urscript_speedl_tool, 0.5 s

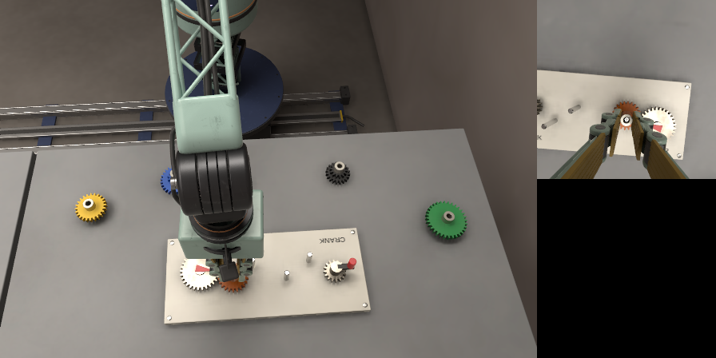R -63 834 279, 0 100 -1, -100 0 -1, 21. Base. Camera 900, 0 87 49, 100 -1 0

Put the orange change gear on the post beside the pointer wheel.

speedl(in_tool([0.000, 0.000, 0.002, 0.00, -0.02, 0.00]), a=5)
rq_move(209)
set_base([0.000, 0.000, 0.000])
